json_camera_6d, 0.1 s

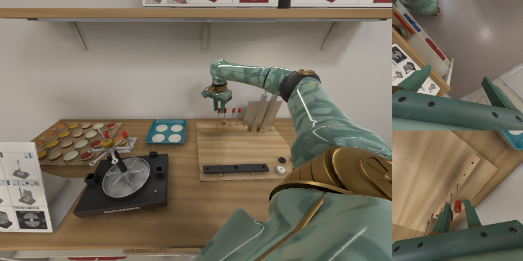R 122 -111 695, 12 67 73, -74 -43 52, 29. L -716 248 -13, 0 77 64, -76 41 -50, 110. Base. Head -40 40. Camera 1428, 0 -77 -64
{"right": {"position": [0.122, -0.111, 0.695], "rotation": [-0.667, 0.596, -0.446, -0.736, -0.435, 0.519], "gripper": 0.029}, "left": {"position": [-0.716, 0.248, -0.013], "rotation": [0.652, 0.484, -0.584, -0.758, 0.413, -0.504], "gripper": 0.110}, "base": [0.000, 0.000, 0.000], "head": [-0.701, 0.693]}

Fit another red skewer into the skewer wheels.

{"right": {"position": [0.122, -0.110, 0.695], "rotation": [-0.667, 0.596, -0.446, -0.736, -0.435, 0.519], "gripper": 0.000}, "left": {"position": [-0.716, 0.249, -0.013], "rotation": [0.652, 0.484, -0.584, -0.758, 0.413, -0.504], "gripper": 0.110}, "base": [0.000, 0.000, 0.000], "head": [-0.702, 0.693]}
